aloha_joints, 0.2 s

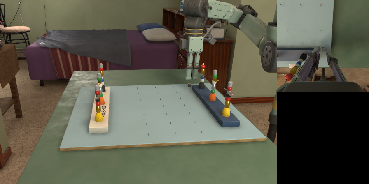R joints 97 103 -66 135 -64 97 -138, 499 -133 63, 0 0 -100, 1 -100 0, 21. Torso joints 600. Base. Camera 774 783 355, -7 -93 -37, -100 8 0
[1.697, 1.793, -1.160, 2.363, -1.119, 1.685, -2.412, 0.17, 0.600, 0.000, 0.000, 0.000]

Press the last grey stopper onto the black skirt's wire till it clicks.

[1.697, 1.783, -1.179, 2.373, -1.139, 1.676, -2.409, 0.17, 0.600, 0.000, 0.000, 0.000]
